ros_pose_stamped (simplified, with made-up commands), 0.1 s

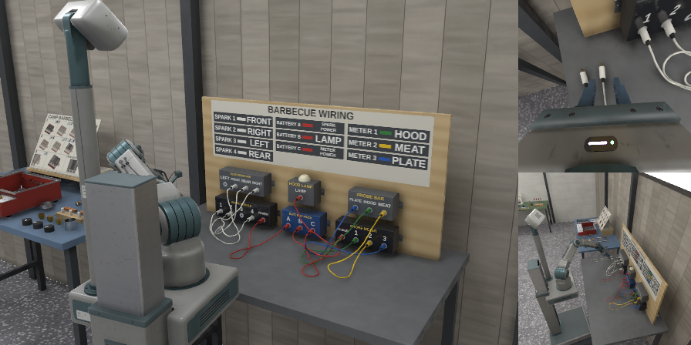R 695 375 53, 62 -23 -75, -35 -94 -1, 32. Camera -1039 -737 773, 88 40 -27, 41 -91 -2
pose: {position: {x: 0.6945, y: 0.3754, z: 0.0525}, orientation: {x: 0.919, y: -0.170, z: 0.351, w: 0.059}}
gripper: {position: 0.0322}

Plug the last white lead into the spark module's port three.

pose: {position: {x: 0.7024, y: 0.3740, z: 0.0474}, orientation: {x: 0.920, y: -0.166, z: 0.351, w: 0.057}}
